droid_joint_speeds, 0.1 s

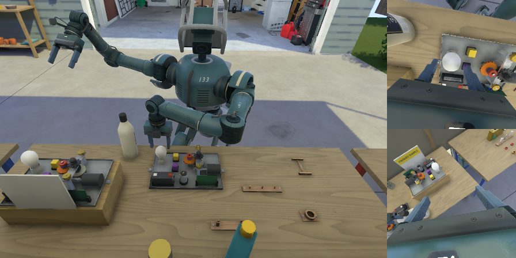R joints 106 84 -54 99 -88 94 -169, 426 -467 408, 72 7 -69, 10 -100 0, 110. L joints 92 14 -87 103 -87 93 -66, 381 -11 112, 0 1 -100, -42 91 1, 64. Torso joints 318. Base. Camera 917 448 743, -69 -38 -61, -49 87 2

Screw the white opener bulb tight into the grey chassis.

[0.00, 0.00, 0.00, 0.00, 0.00, 0.00, 0.00, 0.00, 0.32, -0.04, 0.31, -0.13, 0.38, 0.32, -0.02, 0.42, 0.000, 0.000, 0.000, 0.00]
